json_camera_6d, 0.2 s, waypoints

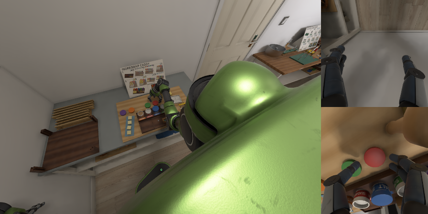R -51 -59 1034, 0 57 82, 100 3 -2, 67, tips 0 -43 145, 12 41 146, -12 41 146. L -640 594 544, -14 54 83, 25 83 -50, 126, tips 0 75 145, 12 -74 147, -12 -74 147. Base. Head -45 55. Camera 871, 0 -57 -82
{"right": {"position": [-0.051, -0.059, 1.034], "rotation": [0.034, -0.821, 0.570, 0.999, 0.027, -0.021], "gripper": 0.067, "thumb": [0.000, -0.043, 0.145], "index": [0.012, 0.041, 0.146], "middle": [-0.012, 0.041, 0.146]}, "left": {"position": [-0.640, 0.594, 0.544], "rotation": [0.958, -0.138, 0.251, 0.251, 0.828, -0.502], "gripper": 0.126, "thumb": [0.000, 0.075, 0.145], "index": [0.012, -0.074, 0.147], "middle": [-0.012, -0.074, 0.147]}, "base": [0.000, 0.000, 0.000], "head": [-0.780, 0.964]}

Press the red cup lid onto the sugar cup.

{"right": {"position": [-0.051, -0.058, 1.035], "rotation": [0.035, -0.822, 0.569, 0.999, 0.028, -0.022], "gripper": 0.067, "thumb": [0.000, -0.043, 0.145], "index": [0.012, 0.042, 0.146], "middle": [-0.012, 0.041, 0.146]}, "left": {"position": [-0.640, 0.594, 0.544], "rotation": [0.958, -0.138, 0.251, 0.251, 0.828, -0.502], "gripper": 0.126, "thumb": [0.000, 0.075, 0.145], "index": [0.012, -0.074, 0.147], "middle": [-0.012, -0.074, 0.147]}, "base": [0.000, 0.000, 0.000], "head": [-0.780, 0.964]}
